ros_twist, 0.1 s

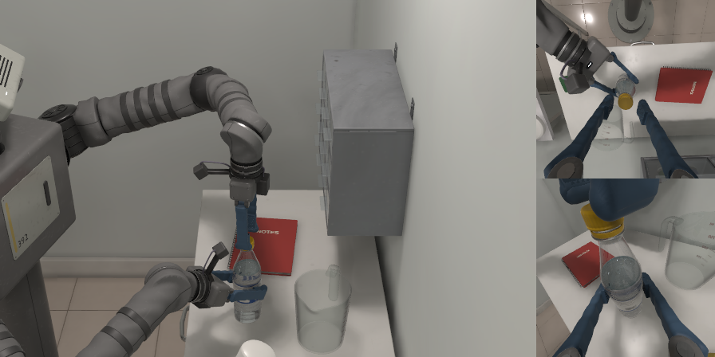R 555 106 89, 37 78 -51, 90 -43 0, 56. L 554 103 231, -1 0 -100, -14 99 0, 46. Camera 1057 -1163 1299, -28 78 -56, 94 34 0

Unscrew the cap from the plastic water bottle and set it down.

right_twist: {linear: {x: 0.000, y: 0.000, z: 0.000}, angular: {x: 0.00, y: 0.00, z: 0.00}}
right_gripper: {position: 0.047}
left_twist: {linear: {x: 0.000, y: -0.004, z: -0.046}, angular: {x: 0.00, y: 0.00, z: 0.00}}
left_gripper: {position: 0.046}
